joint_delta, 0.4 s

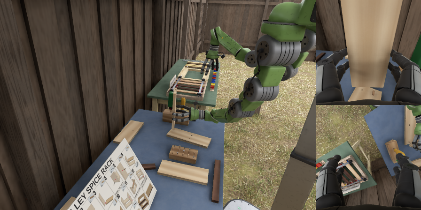R joints 5 16 73 28 120 148 23, 601 -241 364, 6 1 -100, -3 100 1, 126, tips 18 -74 147, 18 74 147, -18 74 147, -18 -74 147. L joints -36 11 14 36 55 89 4, 596 120 160, 80 59 0, 59 -80 0, 94, tips 18 56 148, 18 -53 147, -18 -54 147, -18 56 147. Torso joints 838. Base. Camera -160 1064 790, 63 -65 -43, -71 -70 3

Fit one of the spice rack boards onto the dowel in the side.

R500499501500500500500500i500500500m500500500r500500500 L503496502504499497501485t500476500i500539495m500540495r500456495 B500500500
